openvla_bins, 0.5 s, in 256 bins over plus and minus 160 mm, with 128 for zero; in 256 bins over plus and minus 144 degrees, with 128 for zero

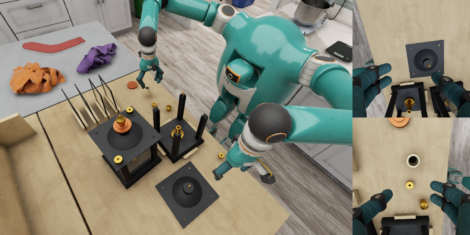R -125 -168 904, -6 59 80, 78 -47 41, 60, tips 0 -39 146, 12 38 147, -12 39 147. L 153 149 530, -7 60 80, -89 33 -32, 64, tips 0 42 146, 12 -40 147, -12 -40 147. Base. Camera 770, 7 -59 -80

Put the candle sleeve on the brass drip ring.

111 124 169 128 128 128 122 128 128 128 128 128 128 128 128 128 128 128 128 128 128 128 130 128 128 128 128 128 128 128 128 128 128 128 128
